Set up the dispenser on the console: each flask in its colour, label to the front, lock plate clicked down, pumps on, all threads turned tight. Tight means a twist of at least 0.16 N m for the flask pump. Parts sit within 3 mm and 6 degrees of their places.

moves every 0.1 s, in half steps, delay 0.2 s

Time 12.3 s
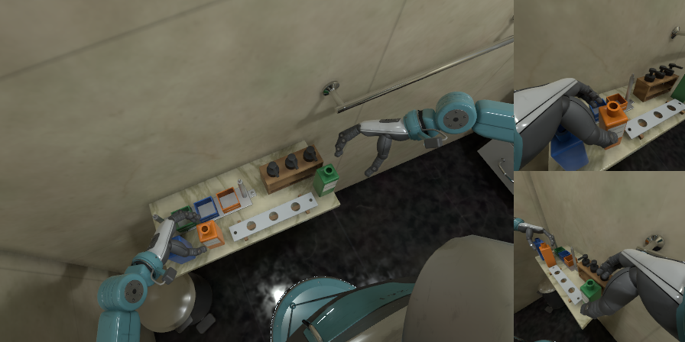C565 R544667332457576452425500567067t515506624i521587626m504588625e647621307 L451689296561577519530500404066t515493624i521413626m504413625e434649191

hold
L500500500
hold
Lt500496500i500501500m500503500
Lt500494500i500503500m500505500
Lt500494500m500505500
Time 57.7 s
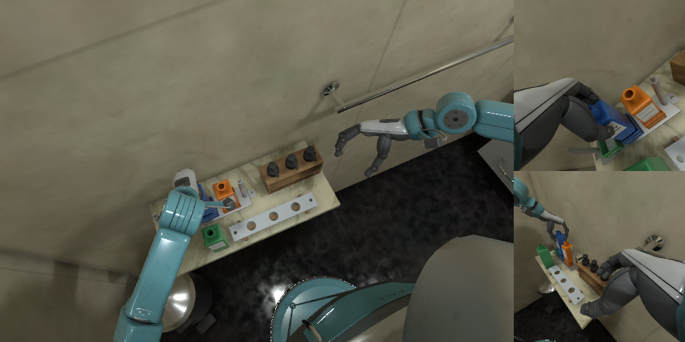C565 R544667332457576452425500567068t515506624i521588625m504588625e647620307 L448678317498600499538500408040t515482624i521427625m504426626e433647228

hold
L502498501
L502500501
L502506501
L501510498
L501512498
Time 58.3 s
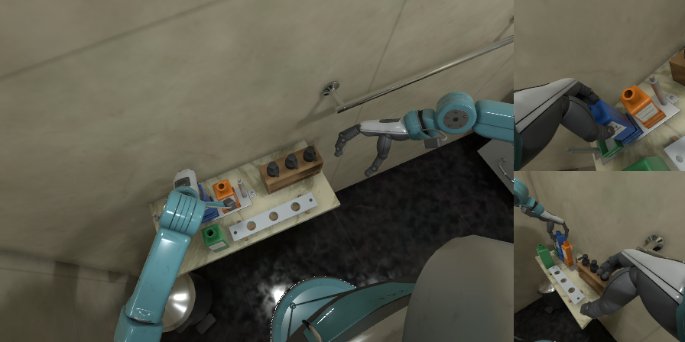C565 R544667332457576452425500567068t515506624i521588625m504588625e647620307 L448679317498600499538500408040t515482624i521427625m504426626e433647228

L500518500
L500522500
L500526500
L500524500
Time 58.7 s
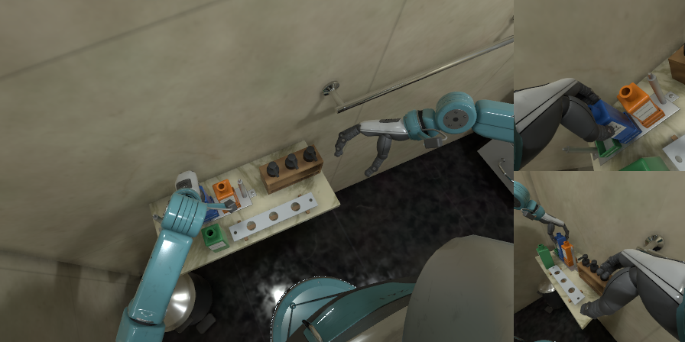C565 R544667332457576452425500567068t515506624i521588625m504588625e647620307 L448682317498600499538500408040t515482624i521427625m504426626e434648227

L500520500
L500512500
hold
hold
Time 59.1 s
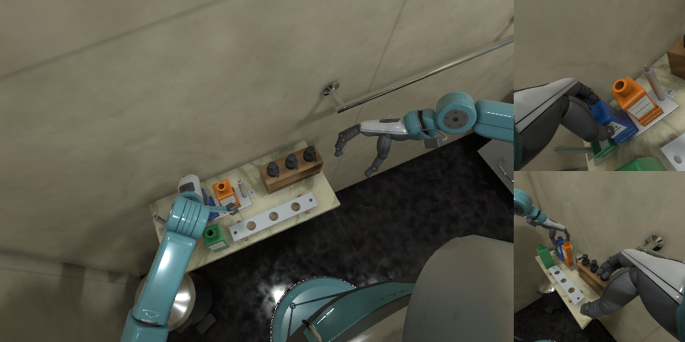C565 R544667332457576452425500567068t515506624i521588625m504588625e647620307 L448687317498600499538500408040t515482624i521427625m504426626e435649226

hold
L500500500502498501500t500487498i500507499m500504499
Lt501500500i500501500m500501500
L501500498501498498500t500501500i500499500m500499500
Lt500501500i500499500m500498500
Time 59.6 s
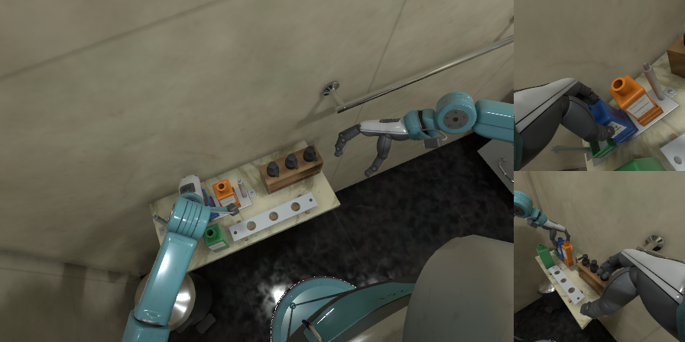C565 R544667332457576452425500567068t515506624i521588625m504588625e647620307 L448688317498600500539501408041t515482624i521427625m504426626e435649226

Lt500501500i500498500m500498500
L500494500t500502500i500498500m500497500
L500466500t500508500i500491500m500492500
L500432496501502498500t500510500i500488500m500489500
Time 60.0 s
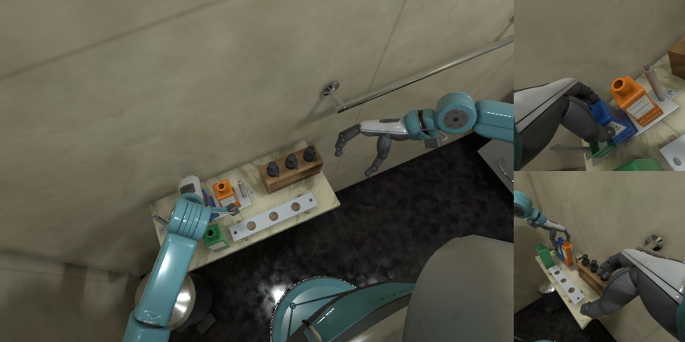C565 R544667332457576452425500567068t515506624i521588625m504588625e647620307 L448687317498600500540501408046t515485624i521424625m504423626e435649226

L498414475505504489500t500508500
L497414448510504474500t500504500i500496500
L492434424514502458500i500499500
L487460411518504449500e458464363
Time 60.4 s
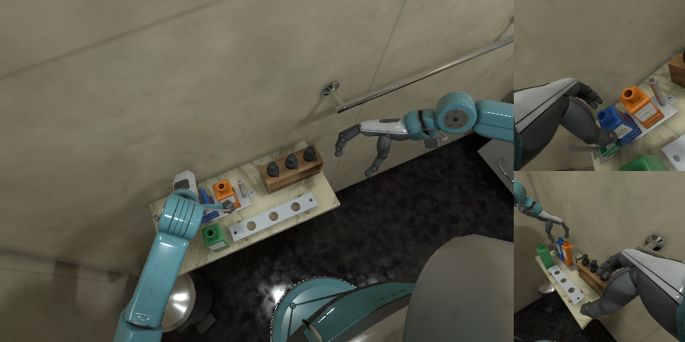C565 R544667332457576452425500567068t515506624i521588625m504588625e647620307 L448673314504600503538501408066t515494624i521413625m504413626e430645221

L484500412521506444500
L483534425522504442500
L480552443518502449500
L480552461515502461500
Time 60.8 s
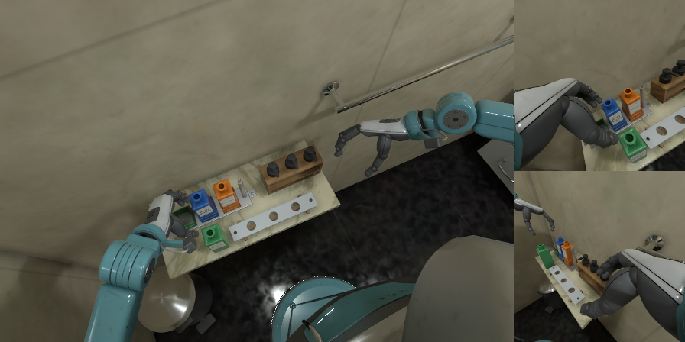C565 R544667332457576452425500567068t515506624i521588625m504588625e647620307 L447668296540590515535500406067t515495624i521412626m504412626e424637192

L487534479508500477500
hold
hold
hold
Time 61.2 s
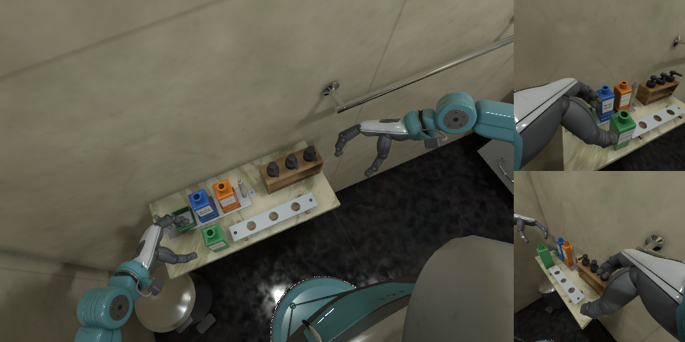C565 R544667332457576452425500567068t515506624i521588625m504588625e647620307 L445676289561576522534500406067t515495624i521412626m504412626e426635184

hold
L519524506
L539548515
L546558519
